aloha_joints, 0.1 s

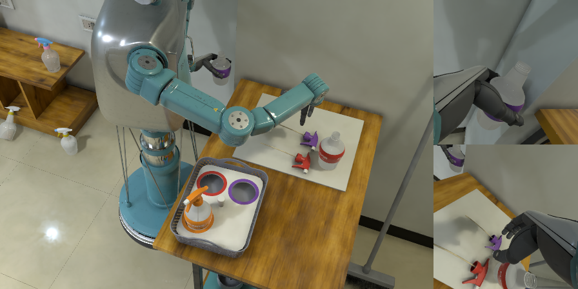R joints 78 26 -72 71 87 -70 -31, 557 -107 978, -7 -14 -99, 31 94 -15, 42, tips 15 19 124, 21 75 125, 4 75 125. L joints 10 54 -98 105 -61 -101 -145, 251 323 799, 91 -25 -34, -26 -96 0, 79, tips 15 2 125, 21 -98 127, 3 -86 126. Torso joints 351. Base. Camera 342 -1227 2151, -5 64 -77, 100 8 0
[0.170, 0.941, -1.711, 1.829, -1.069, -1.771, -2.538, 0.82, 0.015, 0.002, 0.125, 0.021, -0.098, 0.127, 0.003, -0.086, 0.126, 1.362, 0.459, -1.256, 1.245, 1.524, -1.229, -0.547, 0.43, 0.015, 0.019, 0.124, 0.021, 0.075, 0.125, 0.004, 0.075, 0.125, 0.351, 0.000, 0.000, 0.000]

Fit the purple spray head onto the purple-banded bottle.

[0.168, 0.938, -1.711, 1.831, -1.071, -1.777, -2.543, 0.66, 0.015, -0.016, 0.127, 0.020, -0.085, 0.129, 0.004, -0.077, 0.125, 1.359, 0.469, -1.254, 1.259, 1.524, -1.226, -0.544, 0.43, 0.015, 0.019, 0.124, 0.021, 0.075, 0.125, 0.004, 0.075, 0.125, 0.351, 0.016, 0.022, 0.046]
